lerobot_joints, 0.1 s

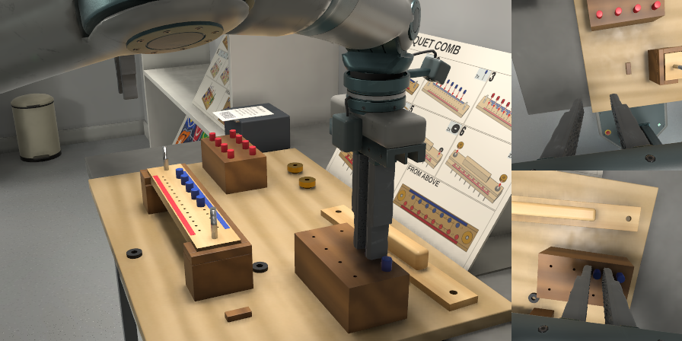R joints 118 45 -125 94 -71 75 -139, 635 -338 93, 0 0 -100, -2 -100 0, 18. L joints 132 43 -118 126 -64 76 -109, 461 204 184, 0 0 -100, -2 -100 0, 42. Torso joints 622. Camera 273 -921 441, 33 88 -35, 93 -37 -3
{"right_j1.pos": 117.9, "right_j2.pos": 45.5, "right_j3.pos": -124.9, "right_j4.pos": 94.2, "right_j5.pos": -71.4, "right_j6.pos": 75.1, "right_j7.pos": -138.6, "right_grip.pos": 14, "left_j1.pos": 132.2, "left_j2.pos": 43.1, "left_j3.pos": -117.5, "left_j4.pos": 125.8, "left_j5.pos": -63.6, "left_j6.pos": 76.1, "left_j7.pos": -108.8, "left_grip.pos": 32, "t1.pos": 621.9}

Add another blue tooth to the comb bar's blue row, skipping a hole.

{"right_j1.pos": 117.8, "right_j2.pos": 45.4, "right_j3.pos": -124.9, "right_j4.pos": 94.2, "right_j5.pos": -71.3, "right_j6.pos": 75.0, "right_j7.pos": -138.6, "right_grip.pos": 0, "left_j1.pos": 132.2, "left_j2.pos": 43.1, "left_j3.pos": -117.5, "left_j4.pos": 125.8, "left_j5.pos": -63.6, "left_j6.pos": 76.1, "left_j7.pos": -108.8, "left_grip.pos": 32, "t1.pos": 621.8}
